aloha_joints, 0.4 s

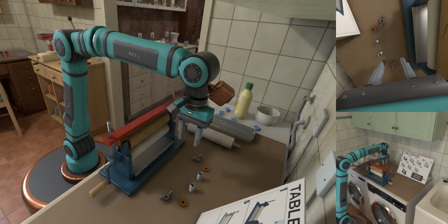R joints 27 8 85 0 87 -88, 669 -309 165, 0 0 -100, -87 49 0, 45. Base. Camera 626 -764 510, -6 87 -49, 99 10 7
[0.471, 0.142, 1.475, 0.002, 1.522, -1.533, 0.41, 0.000, 0.000, 0.000]

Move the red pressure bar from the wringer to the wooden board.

[0.484, -0.009, 1.515, 0.002, 1.634, -1.545, 0.41, 0.000, 0.000, 0.000]
